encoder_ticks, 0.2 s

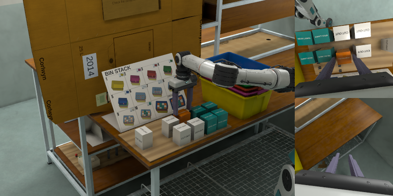R joints 145 73 -106 115 106 -94 57, 425 -327 1209, 45 9 -89, -20 -96 -20, 38. L joints 56 120 -65 100 -75 82 -166, 218 627 1001, 0 0 -100, -53 85 0, 71. Torso joints 387. Base. Camera -1343 894 1869, 89 -6 -45, -8 -100 -2
3695,2881,845,3355,3254,983,2700,38,2688,3413,1304,3186,1195,2980,164,71,387,0,0,2048

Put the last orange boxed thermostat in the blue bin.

3696,2881,845,3355,3254,983,2700,38,2687,3410,1281,3190,1190,2955,165,71,387,0,0,2048
